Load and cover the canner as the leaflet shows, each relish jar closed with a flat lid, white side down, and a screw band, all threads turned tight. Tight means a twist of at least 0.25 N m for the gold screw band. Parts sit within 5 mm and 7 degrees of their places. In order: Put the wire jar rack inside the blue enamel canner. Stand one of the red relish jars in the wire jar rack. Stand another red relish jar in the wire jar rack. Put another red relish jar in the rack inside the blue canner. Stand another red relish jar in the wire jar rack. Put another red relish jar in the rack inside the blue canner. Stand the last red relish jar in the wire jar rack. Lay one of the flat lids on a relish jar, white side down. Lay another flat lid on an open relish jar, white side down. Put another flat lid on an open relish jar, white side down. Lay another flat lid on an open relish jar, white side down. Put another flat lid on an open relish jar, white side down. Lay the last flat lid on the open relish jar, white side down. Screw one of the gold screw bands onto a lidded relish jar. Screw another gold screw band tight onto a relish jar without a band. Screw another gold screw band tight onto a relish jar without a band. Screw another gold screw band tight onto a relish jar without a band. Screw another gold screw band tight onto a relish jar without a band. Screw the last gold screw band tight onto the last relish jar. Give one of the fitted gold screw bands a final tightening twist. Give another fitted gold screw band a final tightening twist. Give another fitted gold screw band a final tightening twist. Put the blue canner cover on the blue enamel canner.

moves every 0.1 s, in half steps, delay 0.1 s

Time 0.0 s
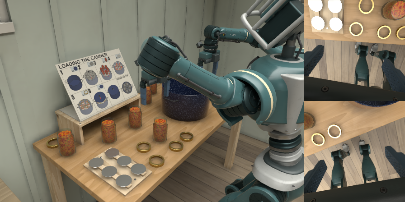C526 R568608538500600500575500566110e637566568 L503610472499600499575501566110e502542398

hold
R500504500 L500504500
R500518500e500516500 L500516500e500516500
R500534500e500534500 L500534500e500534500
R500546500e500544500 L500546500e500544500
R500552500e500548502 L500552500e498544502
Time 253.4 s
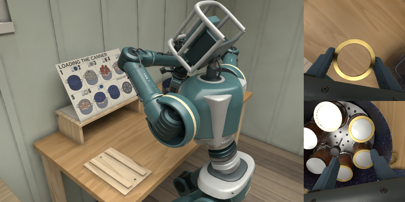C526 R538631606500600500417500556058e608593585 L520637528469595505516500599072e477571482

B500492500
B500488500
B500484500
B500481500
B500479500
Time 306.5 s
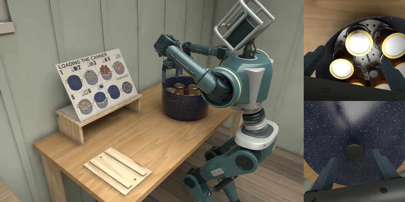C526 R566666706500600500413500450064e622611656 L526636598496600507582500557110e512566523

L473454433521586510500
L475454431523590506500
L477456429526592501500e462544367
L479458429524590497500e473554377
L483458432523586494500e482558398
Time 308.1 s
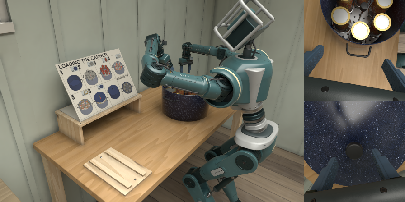C526 R566668707500600500413500450064e620612656 L517616567531588535573501432110e500583475

R498554502
R500546500
R500530500
R500514500
R500504500
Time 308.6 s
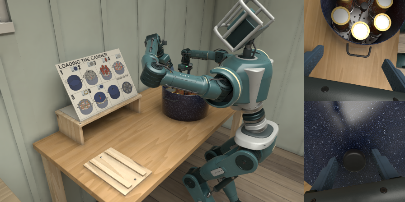C526 R565679707500600499413500450064e618617654 L517616567531588535573501432110e500583475

hold
R500500500500500500462
hold
hold
hold
hold
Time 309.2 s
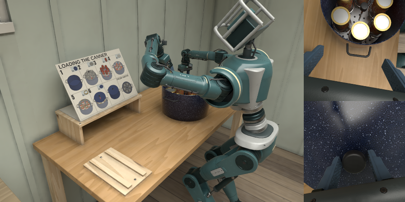C526 R565680707500600500413500450041e618617654 L517616567531588535573501432110e500583475

hold
hold
hold
R500480498
R499458494
R498424484
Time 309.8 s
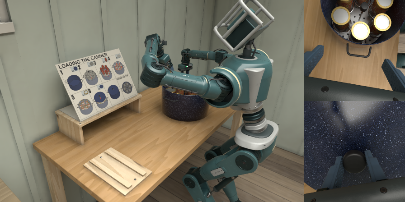C526 R565676706500600499413500450039e620615655 L517616567531588534573500432110e500583475

R497398472
R496384461
R495382455
R493380451
R493382449
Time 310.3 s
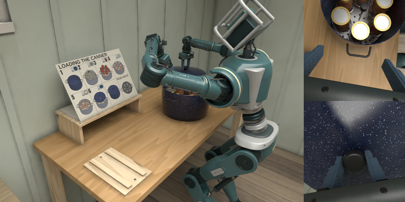C526 R564650697500600500413500450039e627606658 L517616567531588534573501432110e500583475

R492398439
R492416427e512466499
R491444409e520472500
R489472392e520476500
R488490382e514484499
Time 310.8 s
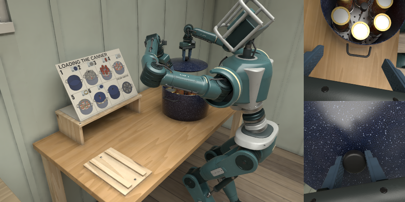C526 R562629674500600500413500450039e632595658 L517616567531588534573501432110e500583475

R487494376e502486498
R487494374e494480495
R487496376e484482494
R487498376e469484491
R485496374
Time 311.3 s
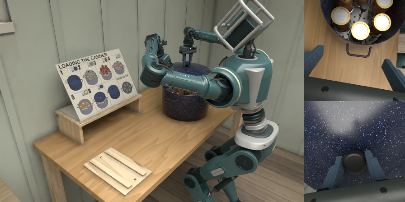C526 R558628643500600500413500450039e631591657 L517616567531588534573501432110e500583475

R487496376
R487496378
R488498384
R487500390
R491504417
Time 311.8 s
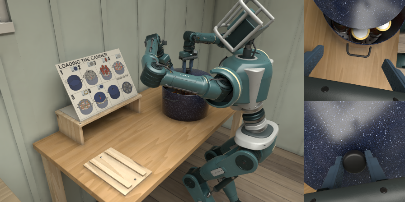C526 R554629608501600500413501450039e614587651 L517616567531588534573501432110e500583475

R494506445
R499502474
R499498492
hold
R500498500
R500500500
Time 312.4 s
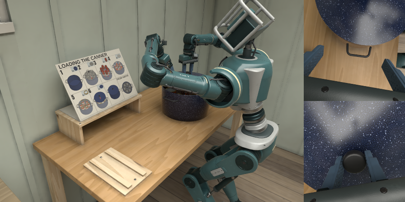C526 R554630600501600500413500450039e610587649 L517616567531588535573501432110e500583475

R502510498
R502520496
R502522496
R500518500
R500518500
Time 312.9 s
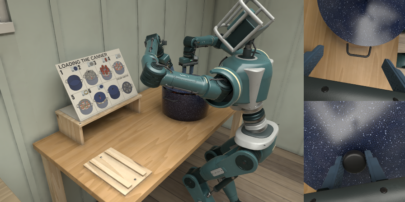C526 R554634600500600500413500450039e610589649 L517616567531588535573501432110e500583475

R500516500
hold
R500502500
hold
hold
R500496500
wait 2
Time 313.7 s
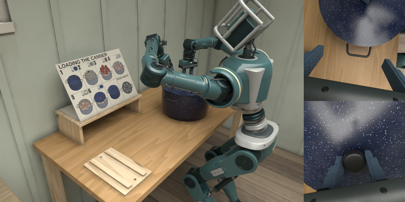C526 R554637600500600499413500450039e610590650 L517616567531588535573501432110e500583475

hold
R500500500500500500519
hold
hold
hold
hold
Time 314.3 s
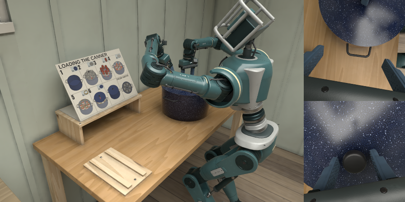C526 R554637600500600499413500450058e610590650 L517616567531588535573501432110e500583475

hold
R500494500
R500480500
R500460500
R500438500
R500424500
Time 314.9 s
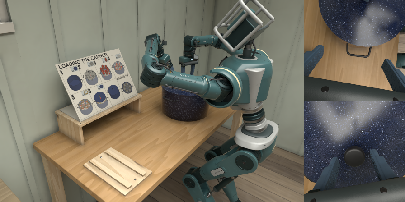C526 R554631600500600499413500450058e610588649 L517616567531588535573501432110e500583475

R500418500e506446484
R500426500e510440483
R500442500e508456485
R500462500
R500482500
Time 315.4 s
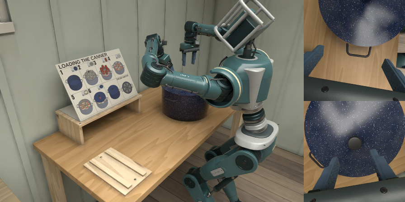C526 R554612600500600499413500450058e611575645 L517616567531588535573501432110e500583475

hold
hold
hold
hold
hold
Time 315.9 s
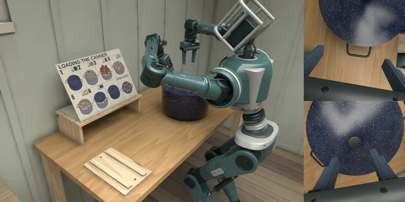C526 R554611600500600499413500450058e611574645 L517616567531588535573501432110e500583475

hold
hold
hold
hold
hold
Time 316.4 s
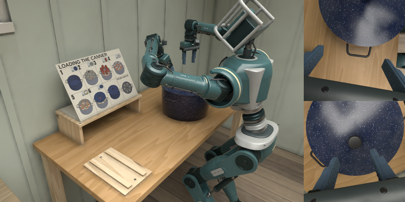C526 R554611600500600499413500450058e611574645 L517616567531588535573501432110e500583475

done
